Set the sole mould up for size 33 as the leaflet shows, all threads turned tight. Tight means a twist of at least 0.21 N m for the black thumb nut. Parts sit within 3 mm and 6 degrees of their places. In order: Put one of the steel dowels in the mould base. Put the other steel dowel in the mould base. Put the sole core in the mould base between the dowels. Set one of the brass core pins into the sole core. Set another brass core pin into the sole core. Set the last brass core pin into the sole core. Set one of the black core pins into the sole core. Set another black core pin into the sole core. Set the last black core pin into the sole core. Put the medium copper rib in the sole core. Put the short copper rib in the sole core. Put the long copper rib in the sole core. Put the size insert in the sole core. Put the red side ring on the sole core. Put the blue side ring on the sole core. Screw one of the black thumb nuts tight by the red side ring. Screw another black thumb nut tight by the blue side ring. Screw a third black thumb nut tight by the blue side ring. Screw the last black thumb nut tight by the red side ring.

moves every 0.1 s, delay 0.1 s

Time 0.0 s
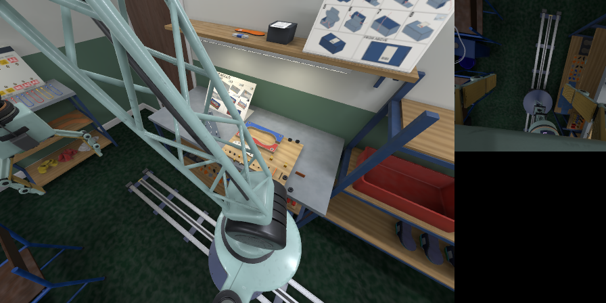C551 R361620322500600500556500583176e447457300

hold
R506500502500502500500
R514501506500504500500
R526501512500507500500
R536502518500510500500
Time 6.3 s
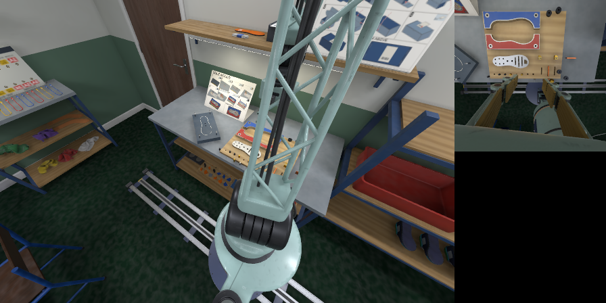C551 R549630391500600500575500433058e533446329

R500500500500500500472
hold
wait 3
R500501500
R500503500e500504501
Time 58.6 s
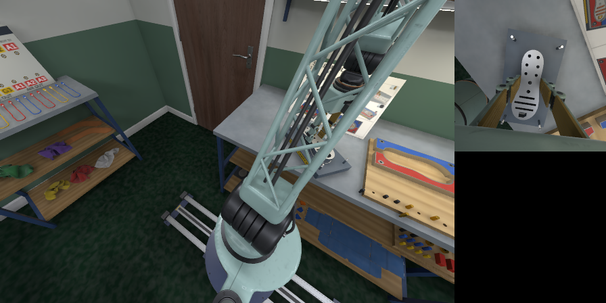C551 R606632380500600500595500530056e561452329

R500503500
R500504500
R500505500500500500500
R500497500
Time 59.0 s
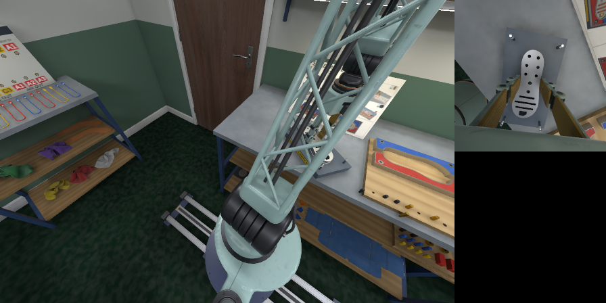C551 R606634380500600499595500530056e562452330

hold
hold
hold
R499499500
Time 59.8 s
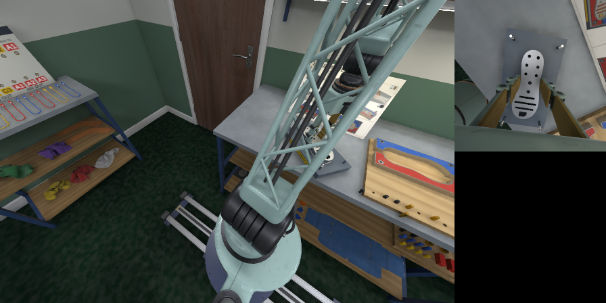C551 R606633380500600500595500530056e562452329

R501501499
hold
hold
hold
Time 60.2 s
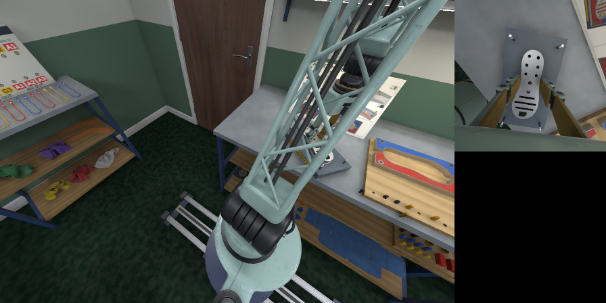C551 R607634380500600500595500530056e562452330

R501500499
R500501499
R500503500
R500503500
R500503500
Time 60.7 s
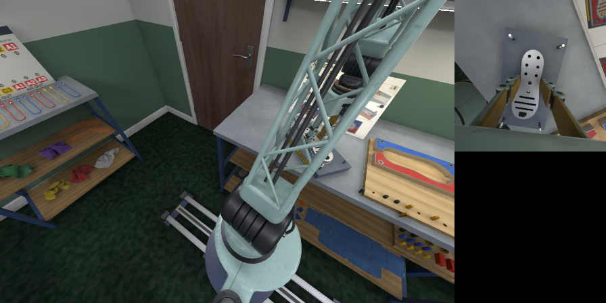C551 R606635380500600499595500530056e563453331

R500502500
R500502500
R500499500
hold
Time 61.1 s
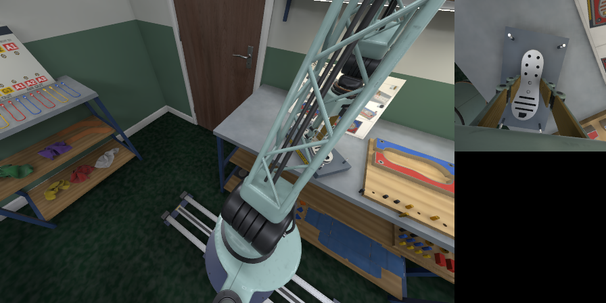C551 R606635380500600500595500530056e563453331

hold
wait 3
R500499500500500500512
R500500499
hold
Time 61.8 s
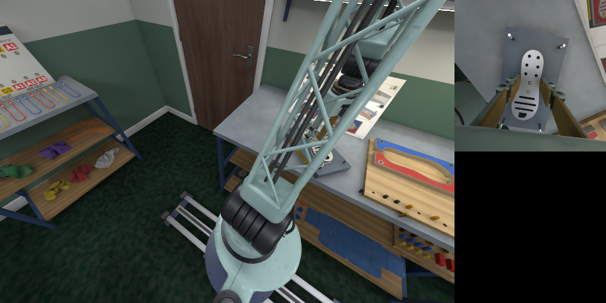C551 R606635380499600500595501530056e563453331

hold
hold
hold
R500490500
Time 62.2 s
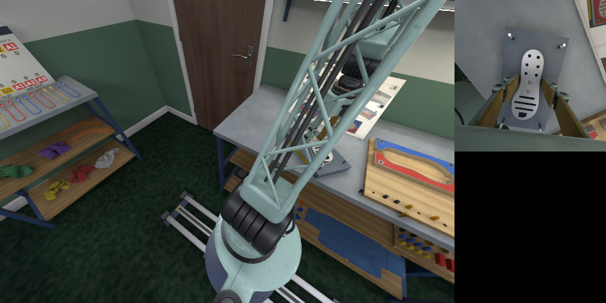C551 R607635380500600500595500530068e563453331

R502481498
R511481486
R522488473500499500500
R530493463500498500500
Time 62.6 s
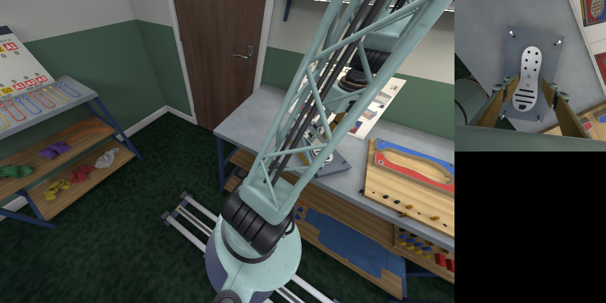C551 R611628374500600500595500531068e561450323

R531497460
R532501459499498499500
R532501459
R533500458498498499500
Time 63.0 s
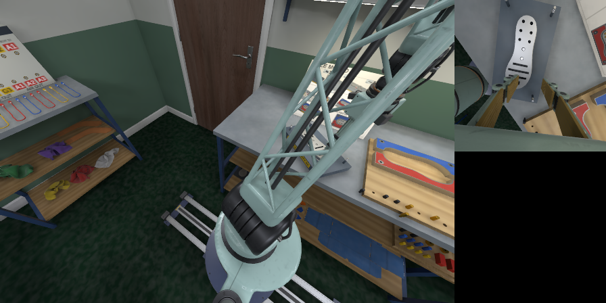C551 R625628357499600502594500533068e567449314

R533500458498498499500
R532500459498498499500
R532501459
R532501458497498498500
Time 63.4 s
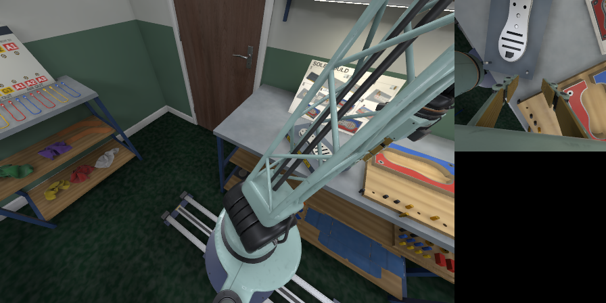C551 R639627339498600502593501536068e574450307

R532500458
R533500459497498498500
R533501458
R532501458498498499500
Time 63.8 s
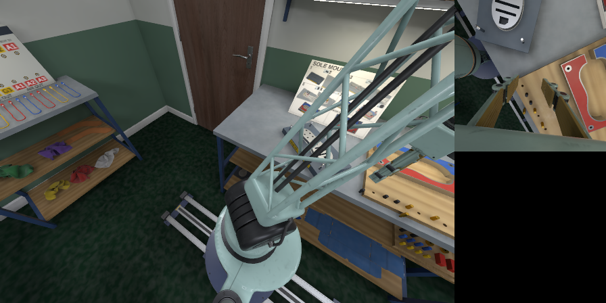C551 R653627321499600502592500539068e582452299

R532501459498498499500
R531501461498498498500
R528501463
R521504472498499499500
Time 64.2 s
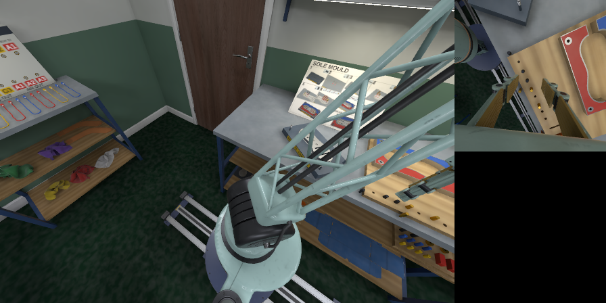C551 R667627305499600502591500541068e589455292

R513507484
R506506494
R502503498
hold
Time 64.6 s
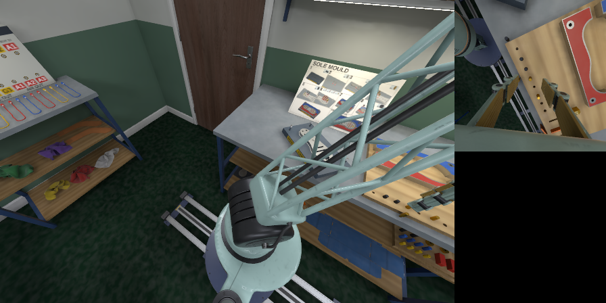C551 R670629300499600501591500542068e593457290

R500500500499500499500
R500500500499500499463
hold
hold
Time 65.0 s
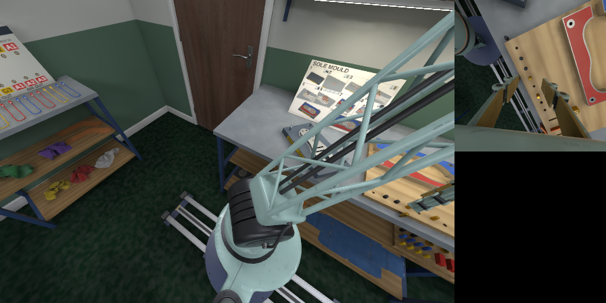C551 R670630300500600500591500542063e593456291

hold
hold
hold
hold
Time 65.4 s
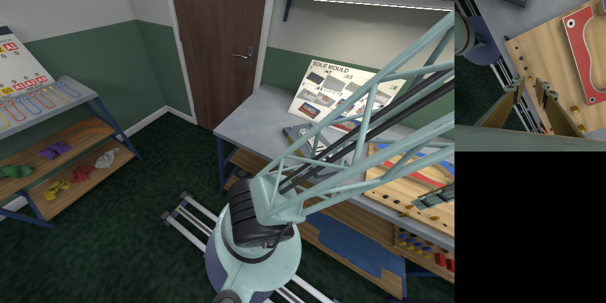C551 R670630300500600500591500542031e593456291

hold
R499506500
R499512500
R500516500
R501516500
R500515500
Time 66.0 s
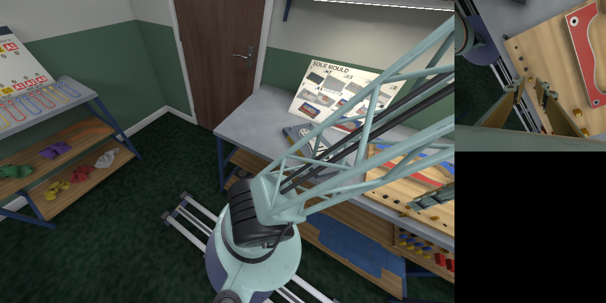C551 R670635300500600500591500542031e597459291

R500512500
hold
R500502500
hold
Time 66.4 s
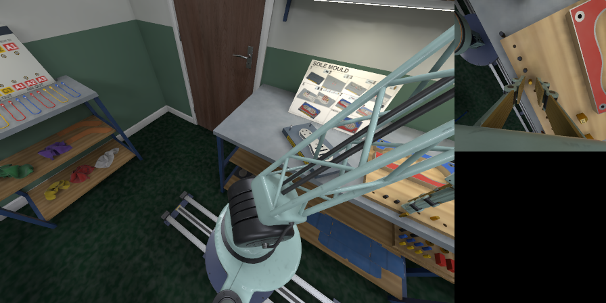C551 R670639300500600500591500542031e599460292

hold
R500499500500500500469
hold
hold
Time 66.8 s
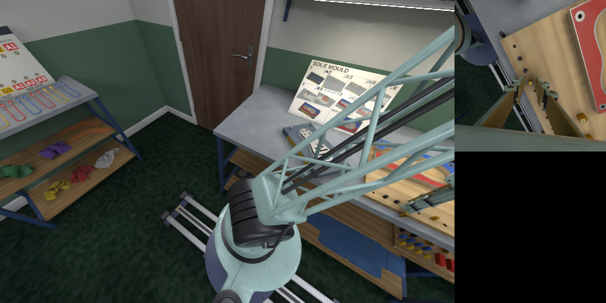C551 R670639300500600500591500542031e599460292

hold
hold
hold
hold
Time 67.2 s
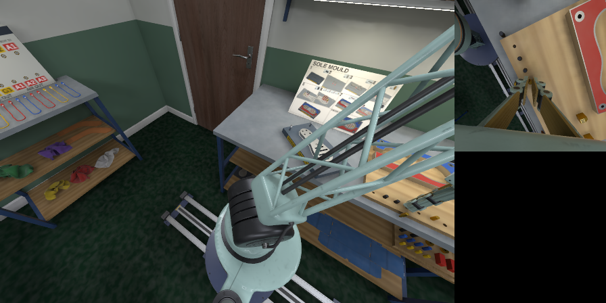C551 R670639300500600500591500542010e599460292

hold
R500491501
R499481502
R493473510
R487474520
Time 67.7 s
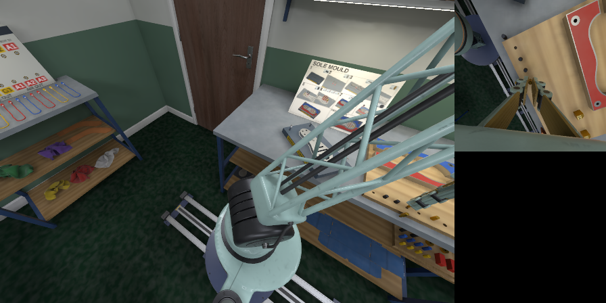C551 R669632302500600500591500542010e593457292

R479482531
R474493539
R472498543501500501500
R472499543
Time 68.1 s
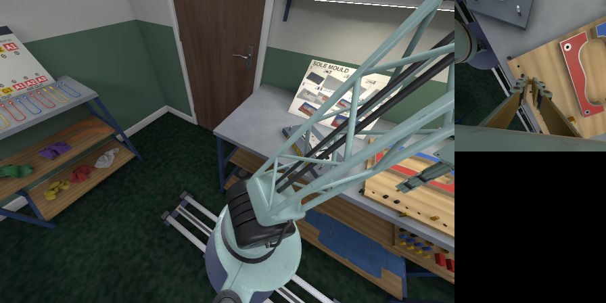C551 R658627318501600498591500541010e583453299

R472499542
R472499542
R471498542502501502500
R471498542
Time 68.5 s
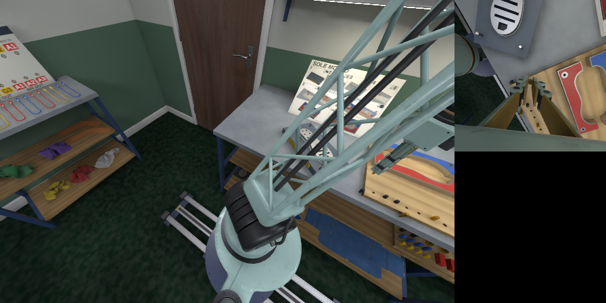C551 R646626336502600498591499541010e576451307

R472499542
R472499542
R472499542
R472498542
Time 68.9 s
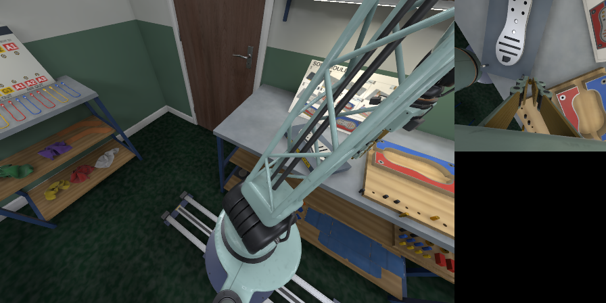C551 R633625354501600498591500540010e569450314

R472499542503501502500
R472499543
R472499543
R471499543
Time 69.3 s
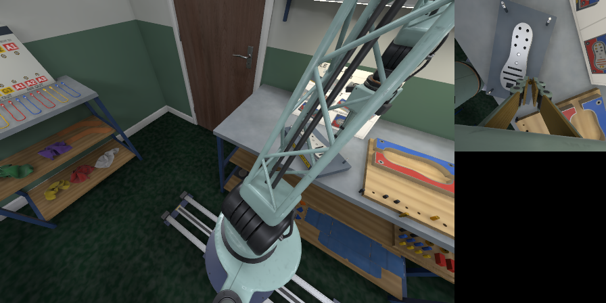C551 R621624373501600498592499540010e564450322

R472498543
R472498542502501501500
R473499540
R476501537
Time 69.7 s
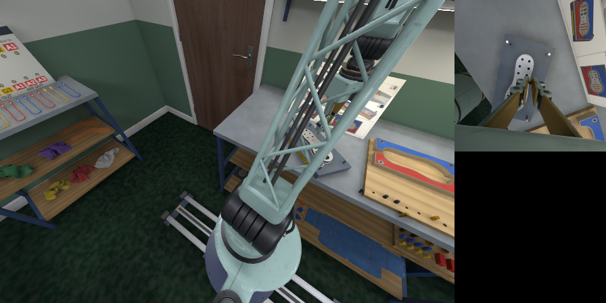C551 R609623391502600498592499539010e558451330

R484507526
R491512513
R497509505502500502500
R500503501
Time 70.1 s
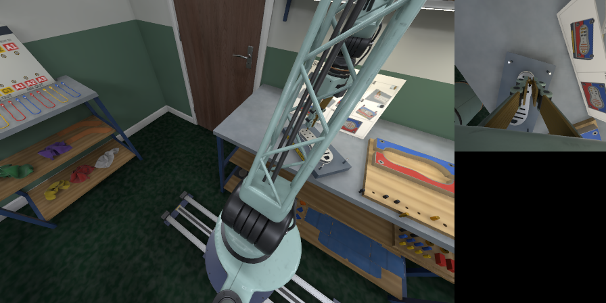C551 R604627398501600500592500539010e558453335

hold
hold
hold
hold
hold
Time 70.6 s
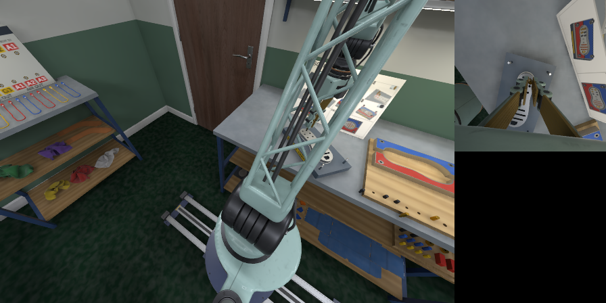C551 R604627398500600500592500539010e559453335

R500501500
R500503500
R500504500
R500505500
R500505500
